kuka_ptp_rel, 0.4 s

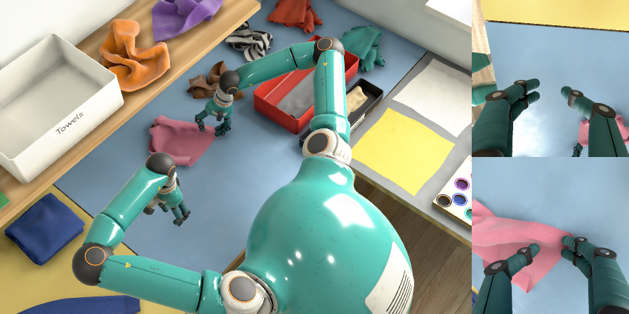R joints 91 94 -75 111 -91 53 10, 528 -327 24, 27 17 -95, -81 -49 -32, 33, tips 0 -25 145, 12 25 146, -12 24 146. L joints 130 54 -83 117 -76 83 80, 415 47 141, 1 0 -100, 98 -17 1, 33, tips 0 25 146, 12 -25 147, -12 -24 147. Torso joints 357. Base. Camera -207 657 1614, 31 -48 -82, -87 -50 -4

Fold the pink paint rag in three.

R: PTP_REL {A1 -0.81, A2 2.29, A3 -0.01, A4 4.90, A5 -3.81, A6 -0.16, A7 9.97}
R: GRIP(35.1)
R: SET_index({index_x 0.0, index_y -0.9, index_z 0.3})
L: GRIP(32.5)
